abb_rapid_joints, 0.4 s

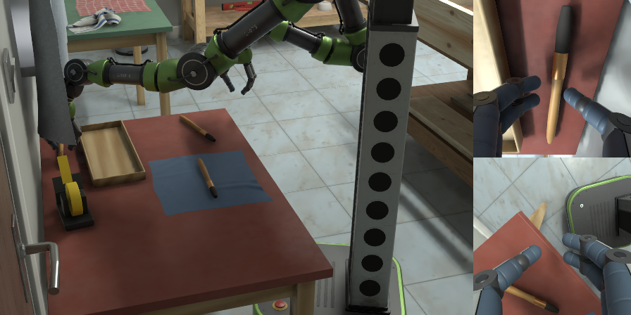R joints -11 -29 145 -13 -77 -161, 324 -199 850, 0 0 -100, -99 16 0, 24, tips 0 -21 145, 12 20 147, -12 20 147. L joints -7 43 46 -19 -50 -141, 785 151 795, 7 -9 -99, 93 38 3, 26, tips 0 22 145, 12 -21 146, -12 -21 147. Torso joints 565. Base. Camera 27 1803 1650, 13 -88 -46, -99 -14 -1
T_ROB_R: MoveAbsJ [-11.1,-29.3,144.6,-13.3,-77.2,-161.3], vmax, fine, tool0;
T_ROB_R: g_MoveTo 24.0;
T_ROB_R: Set_thumb [0.0,-21.0,145.0];
T_ROB_R: Set_index [11.5,20.1,146.8];
T_ROB_R: Set_middle [-11.5,20.1,146.8];
T_ROB_L: MoveAbsJ [-7.0,43.2,45.8,-19.3,-50.3,-141.5], vmax, fine, tool0;
T_ROB_L: g_MoveTo 26.3;
T_ROB_L: Set_thumb [0.0,22.3,145.0];
T_ROB_L: Set_index [11.5,-21.2,146.5];
T_ROB_L: Set_middle [-11.5,-21.1,146.6];
Set_torso [565.3];
Set_base [0.0,0.0,0.0];

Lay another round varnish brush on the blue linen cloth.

T_ROB_R: Set_thumb [0.0,-21.1,144.9];
T_ROB_R: Set_index [11.5,19.6,147.0];
T_ROB_R: Set_middle [-11.5,19.6,147.0];
T_ROB_L: MoveAbsJ [-6.6,49.0,31.8,-19.6,-43.9,-139.2], vmax, fine, tool0;
T_ROB_L: g_MoveTo 26.6;
T_ROB_L: Set_thumb [0.0,22.4,145.0];
T_ROB_L: Set_index [11.5,-21.3,146.4];
T_ROB_L: Set_middle [-11.5,-21.3,146.5];
Set_base [-0.1,0.0,0.0];
